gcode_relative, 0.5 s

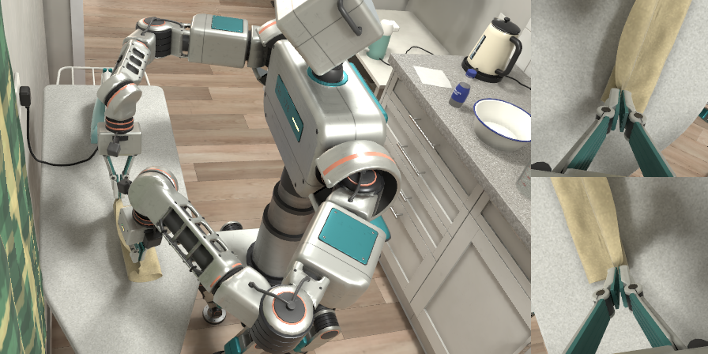R 538 21 949, 1 21 -98, 100 -1 0, 2. L 513 226 949, 6 -20 -98, -97 -26 -1, 2. Camera 627 1007 1952, -32 -67 -67, -95 26 19

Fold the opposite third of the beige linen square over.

T1 G91 G1 X-20.0 Y-2.4 Z-28.9 A-0.1 B0.0 C5.5 S2.4
T2 G91 G1 X-22.8 Y-3.1 Z-30.2 A0.0 B-0.1 C-5.6 S2.1
